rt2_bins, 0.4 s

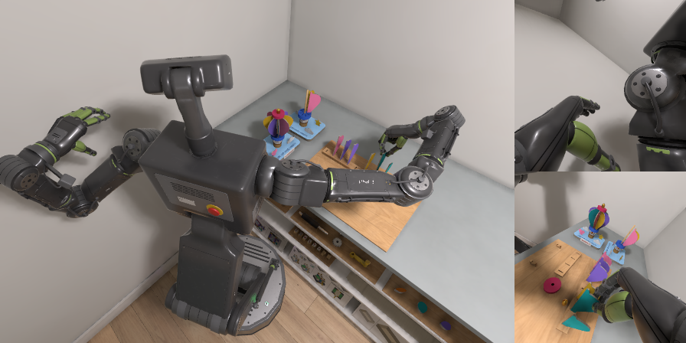R 419 -501 143, -17 9 -98, 41 91 1, 0, tips 15 40 125, 24 55 126, 6 55 126, -9 40 65, -22 39 59. L 9 342 374, 69 14 -71, -73 17 -66, 96, tips 15 12 123, 21 -106 124, 4 -106 125, -13 -107 122, -28 -104 102. Base. Camera -345 -292 879, 57 23 -79, 33 -94 -4

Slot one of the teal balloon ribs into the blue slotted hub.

0 119 152 187 128 127 90 254 128 128 128 128 128 128 128 128 128 128 128 127 128 128 128 128 128 128 128 128 128 0 128 128 128 128 128 128 128 128 128 128 128 128 128 128 128 128 128 128
